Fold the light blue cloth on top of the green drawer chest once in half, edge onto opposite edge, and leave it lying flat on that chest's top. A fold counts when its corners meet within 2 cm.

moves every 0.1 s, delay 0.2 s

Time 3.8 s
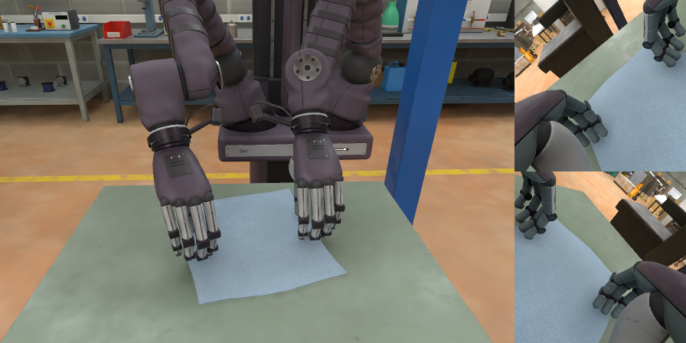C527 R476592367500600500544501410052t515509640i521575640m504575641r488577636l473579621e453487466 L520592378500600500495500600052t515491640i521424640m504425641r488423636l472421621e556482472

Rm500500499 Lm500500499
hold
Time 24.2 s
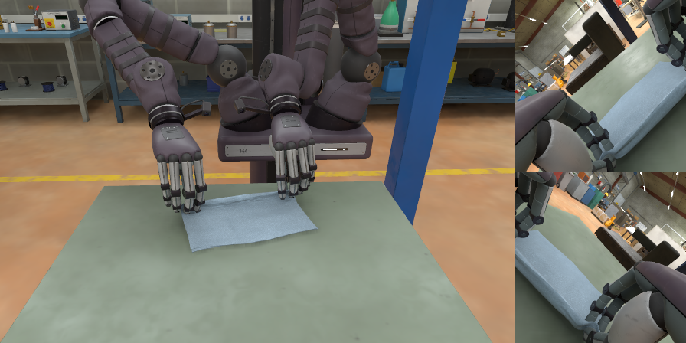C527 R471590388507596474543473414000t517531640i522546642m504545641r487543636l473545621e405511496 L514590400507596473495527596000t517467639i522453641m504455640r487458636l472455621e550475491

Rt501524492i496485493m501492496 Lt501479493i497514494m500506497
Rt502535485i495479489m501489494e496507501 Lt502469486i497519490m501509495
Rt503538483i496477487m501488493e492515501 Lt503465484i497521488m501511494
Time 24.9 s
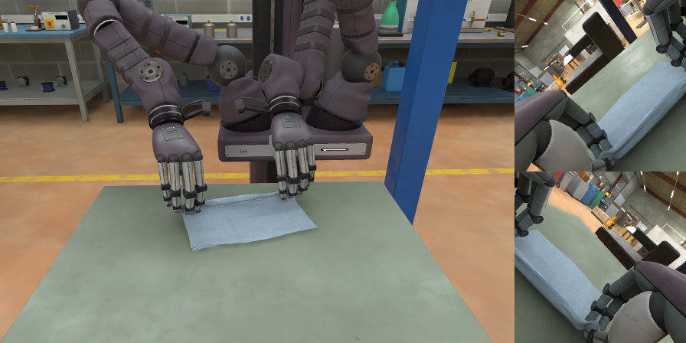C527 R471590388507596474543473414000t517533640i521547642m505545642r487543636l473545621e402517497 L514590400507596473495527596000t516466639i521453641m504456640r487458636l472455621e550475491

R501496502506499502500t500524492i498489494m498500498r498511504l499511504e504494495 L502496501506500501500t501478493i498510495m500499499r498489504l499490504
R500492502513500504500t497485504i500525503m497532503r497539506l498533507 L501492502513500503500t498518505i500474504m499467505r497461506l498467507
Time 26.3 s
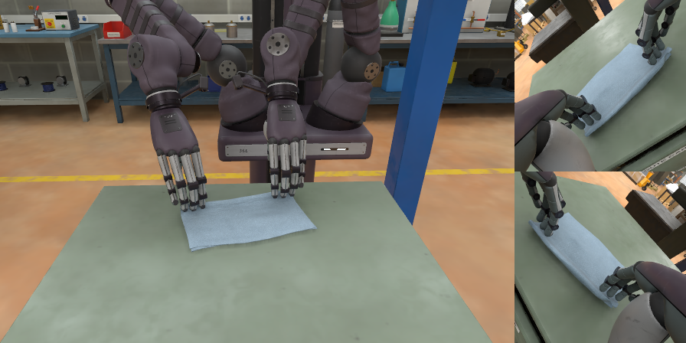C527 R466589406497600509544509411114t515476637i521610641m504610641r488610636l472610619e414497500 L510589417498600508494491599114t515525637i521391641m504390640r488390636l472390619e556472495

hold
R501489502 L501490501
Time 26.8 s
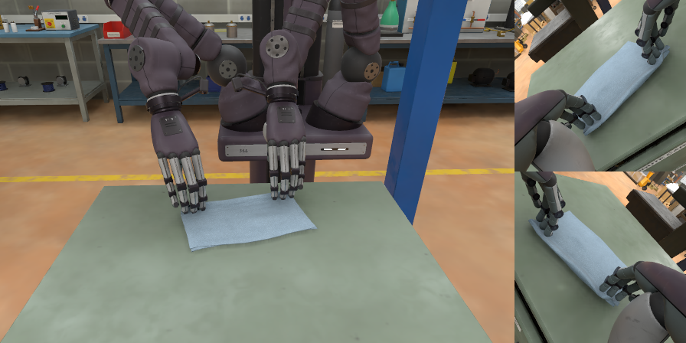C527 R466589406498600509544509411114t515476637i521610641m504610641r488610636l472610619e414497501 L510589417498600509494491599114t515525637i521391641m504390640r488390636l472390619e558471495

R499441509495500499500 L499441508495500499500
R498440510495500499500 L498440510495500498500
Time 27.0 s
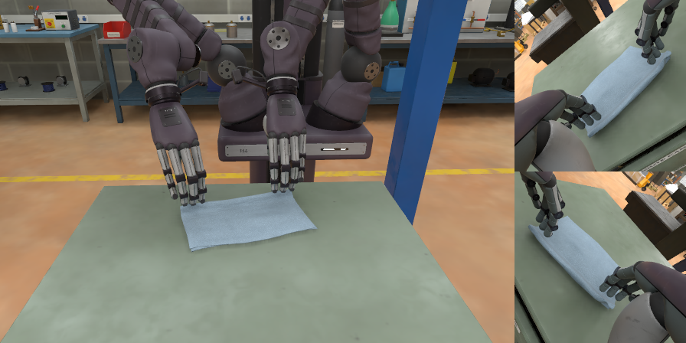C527 R466582406498600507544507411114t515476637i521610641m504610641r488610636l472610619e414496505 L510582418498600507494492600114t515525637i521391641m504390640r488390636l472390619e563470498

R498446509496500499500 L498446510495500498500
R499457508497500499500 L499457508
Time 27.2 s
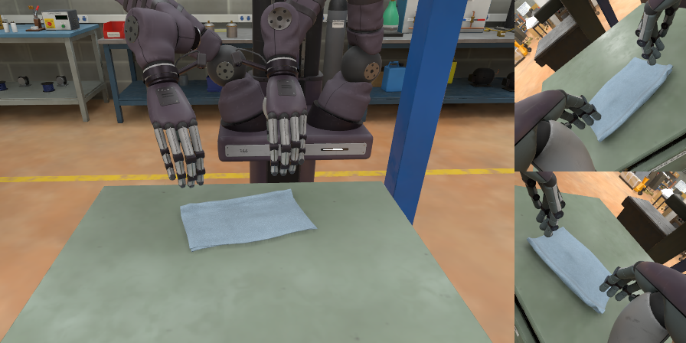C527 R466572407499600504544504410114t515476637i521610641m504610641r488610636l472610619e413497511 L509572419498600504494496600114t515525637i521391641m504390640r488390636l472390619e569468501

R500473506498500499500 L500473506
hold
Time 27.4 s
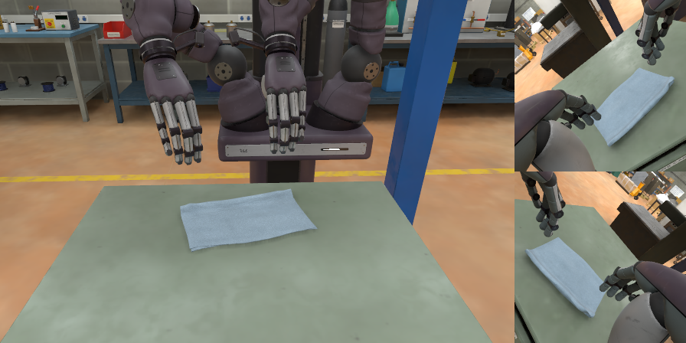C527 R465563409499600501544501410114t515476637i521610641m504610641r488610636l472610619e411499514 L509563420500600501494499600114t515525637i521391641m504390640r488390636l472390619e573467504

R501496501
hold
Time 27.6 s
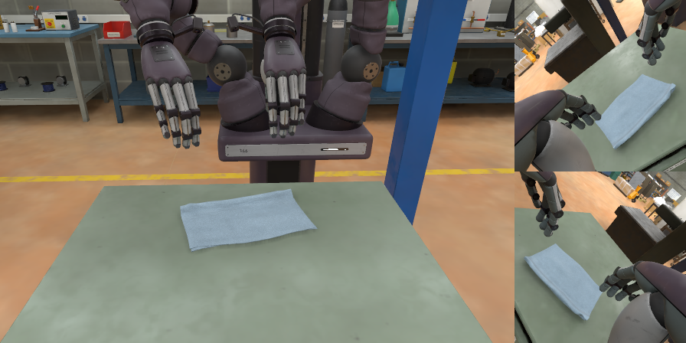C527 R465559410500600500544500410114t515476637i521610641m504610641r488610636l472610619e410500515 L509559421500600500494500600114t515525637i521391641m504390640r488390636l472390619e574467505

hold
hold
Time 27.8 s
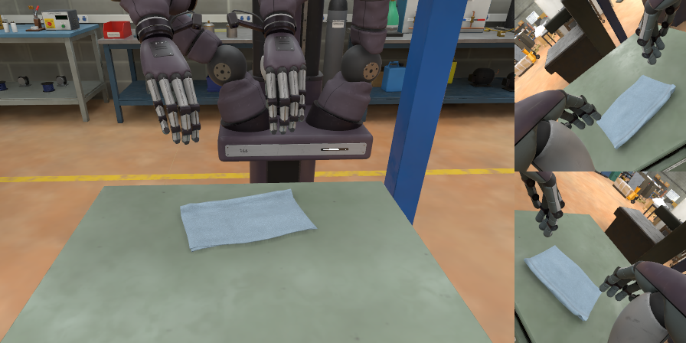C527 R465558409500600500544500410114t515476637i521610641m504610641r488610636l472610619e410500515 L509558421500600501494499600114t515525637i521391641m504390640r488390636l472390619e574467505

hold
L501499501499500500500
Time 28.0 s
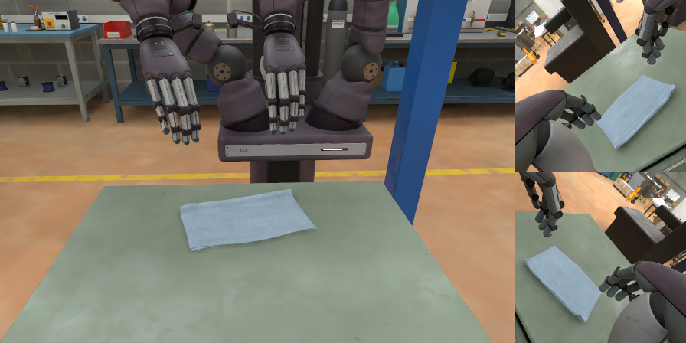C527 R465558409500600500544500410114t515476637i521610641m504610641r488610636l472610619e410500515 L509558421500600501494499600114t515525637i521391641m504390640r488390636l472390619e574467505

hold
R502499501
hold
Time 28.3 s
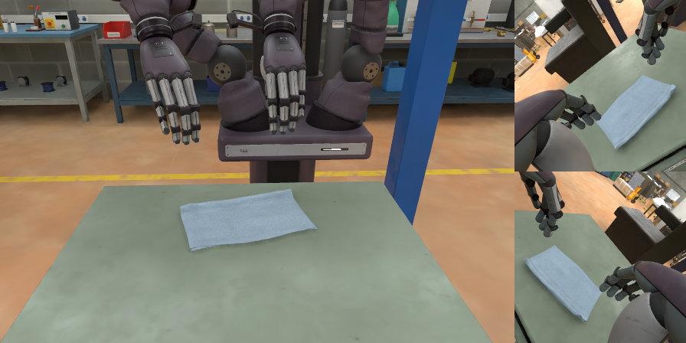C527 R465558409500600500544500410114t515476637i521610641m504610641r488610636l472610619e410500515 L509558421500600500494500600114t515525637i521391641m504390640r488390636l472390619e574467505

hold
hold
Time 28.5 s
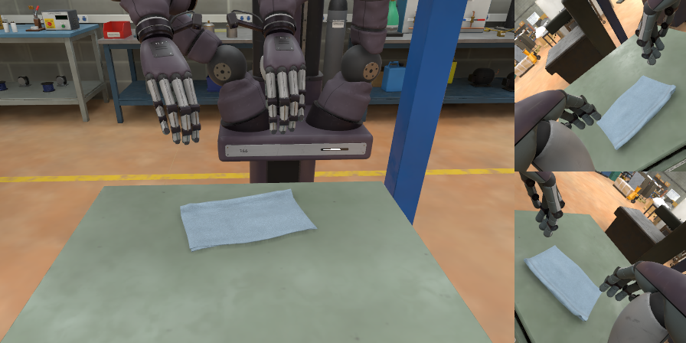C527 R465558409500600500544500410114t515476637i521610641m504610641r488610636l472610619e410500515 L509558421500600500494500600114t515525637i521391641m504390640r488390636l472390619e574467505

hold
hold
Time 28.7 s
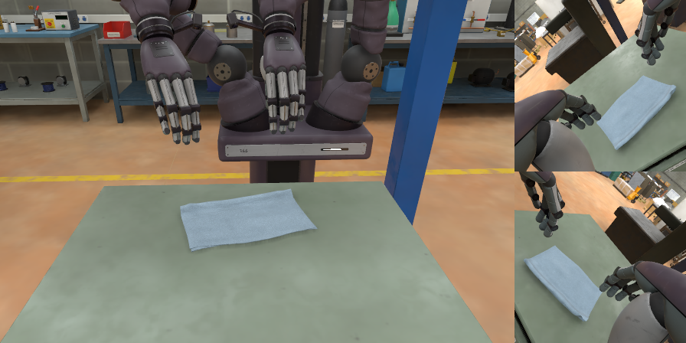C527 R465558409500600500544500410114t515476637i521610641m504610641r488610636l472610619e411500515 L509558421500600500494500600114t515525637i521391641m504390640r488390636l472390619e574467505

hold
hold
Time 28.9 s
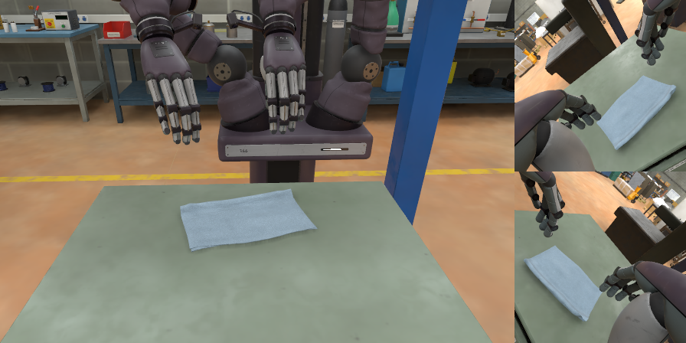C527 R465558409500600500544500410114t515476637i521610641m504610641r488610636l472610619e411500515 L509558421500600500494500600114t515525637i521391641m504390640r488390636l472390619e574467505

hold
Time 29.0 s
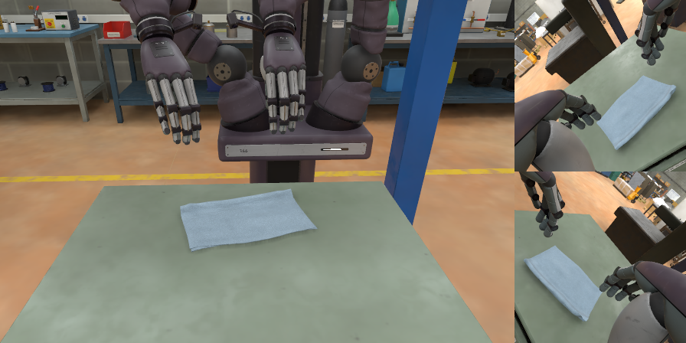C527 R465558409500600500544500410114t515476637i521610641m504610641r488610636l472610619e411500515 L509558421500600500494500600114t515525637i521391641m504390640r488390636l472390619e574467505

hold
hold
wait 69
done
